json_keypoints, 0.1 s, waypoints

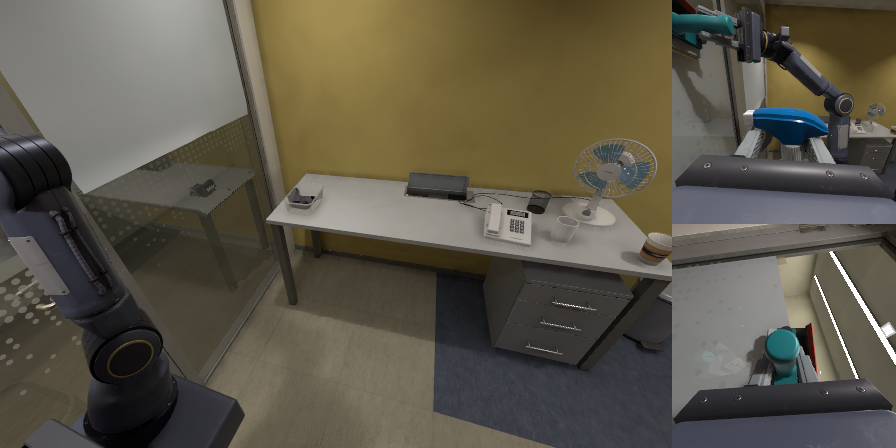R 485 -55 1674, 66 74 7, -1 -8 100, 30. L 322 84 1511, 0 -100 -1, -100 0 -6, 54. Base. Camera -454 -57 1607, 30 -76 -58, -94 -33 -6
{"right": {"points": [405.6, -144.5, 1665.9, 485.7, -53.2, 1649.4, 485.1, -57.4, 1699.3]}, "left": {"points": [321.9, 204.5, 1512.0, 285.2, 84.3, 1509.1, 359.5, 84.6, 1513.8]}, "base": [0.0, 0.0, 0.000]}

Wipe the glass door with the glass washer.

{"right": {"points": [404.7, -143.7, 1585.2, 485.6, -54.4, 1584.4, 485.2, -56.1, 1604.3]}, "left": {"points": [321.4, 203.4, 1512.2, 285.8, 83.3, 1509.3, 358.2, 83.6, 1513.7]}, "base": [-0.1, 0.0, 0.000]}
